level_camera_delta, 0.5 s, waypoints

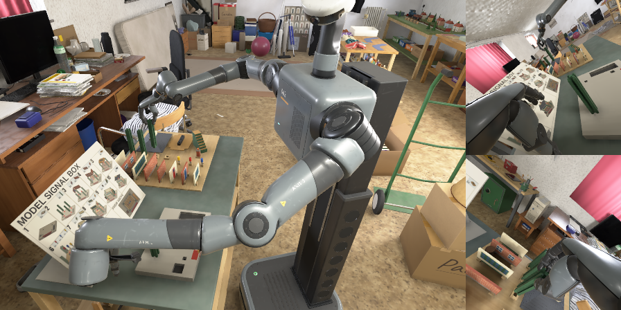R -380 603 1145, -1 100 0, -99 -1 13, 14, tips 17 31 123, 25 62 124, 6 60 124, -14 43 57. L -332 675 492, -9 96 25, 34 27 -90, 96, tips 17 13 122, 29 -106 123, 6 -107 125, -18 -107 121. Base. Camera 829, 1 57 82, 100 -1 0

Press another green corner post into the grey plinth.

R539453398500499499486t503529488i499484494m500486493r500499500 L500500499 B500500500
